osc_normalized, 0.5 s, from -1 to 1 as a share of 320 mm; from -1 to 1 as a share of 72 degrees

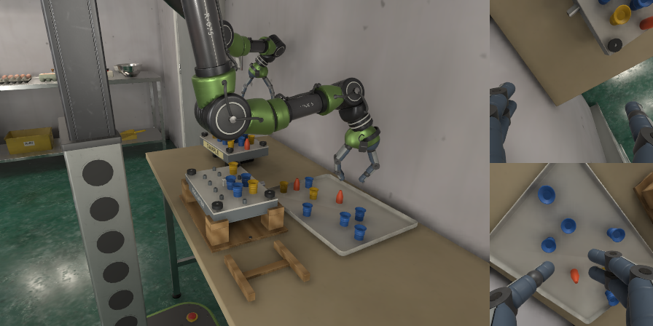R 524 -273 149, -7 7 -100, -76 65 10, 40, tips 0 -29 145, 12 28 147, -12 28 146. L 648 450 240, 0 0 -100, -77 64 1, 126, tips 0 75 145, 12 -74 147, -12 -74 147. Base. Camera -156 -851 535, 45 80 -38, 87 -49 1

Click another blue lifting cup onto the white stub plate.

[0.058, -0.036, -0.177, -0.001, -0.002, -0.059, 0.37, 0.000, 0.000, 0.000, 0.000, 0.000, 0.000, 0.000, 0.000, 0.000, 0.001, -0.001, 0.000, 0.000, 0.000, 0.000, -1.00, 0.000, 0.000, 0.000, 0.000, 0.000, 0.000, 0.000, 0.000, 0.000, 0.000, 0.000, 0.000]
